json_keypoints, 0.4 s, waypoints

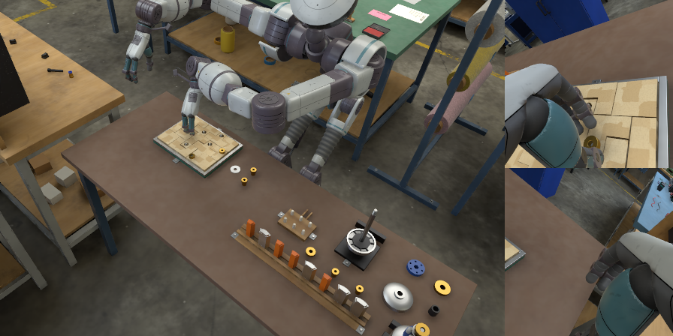R 579 -557 206, 0 0 -100, 99 17 0, 79, tips 21 8 153, 30 108 155, 6 107 155. L 569 -285 64, 2 -1 -100, -82 -57 -1, 30, tips 22 -32 153, 30 -81 154, 5 -83 155. Base. Camera 1453 704 1243, -55 -40 -73, -64 77 6
{"right": {"points": [579.0, -556.9, 326.1, 529.9, -565.1, 206.2, 627.5, -548.3, 206.0], "thumb": [21.0, 8.1, 153.1], "index": [29.9, 107.7, 154.7], "middle": [5.9, 107.4, 154.7]}, "left": {"points": [566.5, -284.0, 183.8, 548.4, -299.0, 63.5, 589.3, -270.3, 64.2], "thumb": [21.5, -32.0, 153.1], "index": [30.0, -81.2, 154.1], "middle": [5.2, -83.5, 154.7]}, "base": [0.0, 0.0, 0.000]}

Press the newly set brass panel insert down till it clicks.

{"right": {"points": [578.9, -556.9, 326.1, 529.7, -565.1, 206.3, 627.5, -548.4, 206.0], "thumb": [20.9, 8.4, 153.1], "index": [29.9, 107.9, 154.7], "middle": [5.9, 107.6, 154.7]}, "left": {"points": [543.0, -288.7, 193.2, 520.2, -305.1, 73.1, 567.3, -272.1, 73.4], "thumb": [21.6, -29.1, 153.0], "index": [30.0, -86.4, 154.1], "middle": [5.2, -86.1, 154.7]}, "base": [-0.1, 0.1, 0.000]}
